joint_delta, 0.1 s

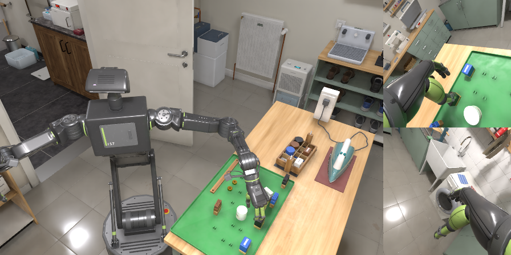R joints 86 56 -39 89 62 -105 26, 521 -403 348, 0 0 -100, 99 -16 0, 96, tips 15 -12 123, 21 106 124, 4 106 125, -13 107 122, -28 104 102. L joints 59 78 -47 83 71 -66 19, 514 546 162, 0 1 -100, -96 -27 0, 51, tips 15 -13 125, 24 -80 125, 6 -80 125, -10 -40 66, -21 -39 59. Torso joints 433. Base. Camera 1228 182 1256, -76 11 -64, 14 99 0

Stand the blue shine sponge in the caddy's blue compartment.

R503496498504497495505500t500500500 L497502500494506506494500t500499500i500500500m500500500r500500500l500500500 B503492491
